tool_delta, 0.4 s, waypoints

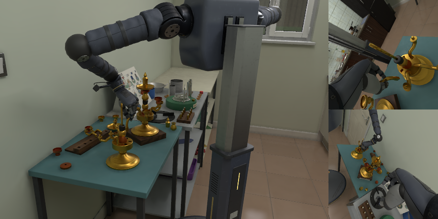R 182 167 1543, 0 100 0, -96 0 -28, 25, tips 15 19 124, 15 74 125, 6 44 74, -10 40 66, -21 40 59. L -152 465 1202, 9 98 20, -77 -6 63, 0, tips 15 -37 124, 16 -59 125, 6 -45 63, -10 -43 56, -22 -41 51. Base. Camera 656, 1 33 94, 100 -3 0

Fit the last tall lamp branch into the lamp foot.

R500500500500500500499t500500500i500500500m500500499r500500500l500500500 L515456491511497551500t501486495i502512496m500500500r500500500l500500500
